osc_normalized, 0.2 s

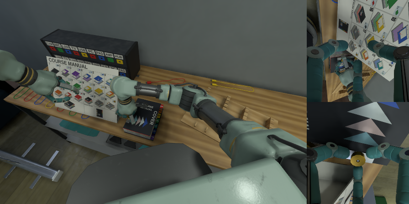R 471 27 56, -1 0 -100, -69 72 1, 31, tips 0 -24 133, 20 12 133, -20 12 133. L 546 255 234, 30 -34 -89, 94 25 23, 40, tips 0 28 147, 24 -14 146, -24 -14 146. Base. Head -13 52. Camera 100 -15 649, 60 -14 -79, -23 -97 0

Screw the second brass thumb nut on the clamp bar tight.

[0.000, 0.000, 0.000, -0.007, 0.003, 0.655, 0.57, 0.000, 0.000, 0.000, 0.000, 0.000, 0.000, 0.000, 0.000, 0.000, 0.000, 0.000, 0.000, 0.000, 0.000, 0.000, 0.43, 0.000, 0.000, 0.000, 0.000, 0.000, 0.000, 0.000, 0.000, 0.000, 0.000, 0.000, 0.000, 0.000, 0.000]
